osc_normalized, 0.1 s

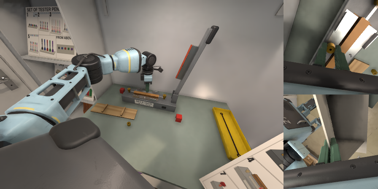R 353 -311 281, -41 28 -87, 72 -49 -50, 3. L 633 346 94, 1 -1 -100, -79 -61 -1, 19. Base. Head 37 39. Camera 173 51 485, 62 46 -63, 60 -80 0

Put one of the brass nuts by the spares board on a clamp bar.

[0.000, 0.000, 0.000, 0.000, 0.000, 0.000, 0.99, 0.000, 0.000, -0.010, 0.000, 0.000, 0.000, 1.00, 0.000, 0.000, 0.000, 0.000, 0.000]
